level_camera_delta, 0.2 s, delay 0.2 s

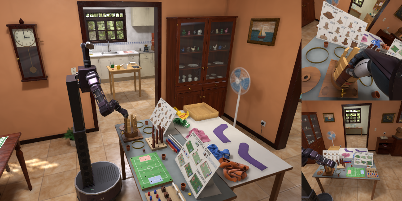R -275 905 1796, 1 96 26, 100 0 -3, 3, tips 15 34 104, 19 51 104, 4 49 102, -9 34 56, -18 33 50. Base. Camera 1127, -1 38 93, 100 2 0

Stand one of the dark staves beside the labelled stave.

R500506501500500500497t500511496i500495498m500496498r500500500l500500501 B500500500
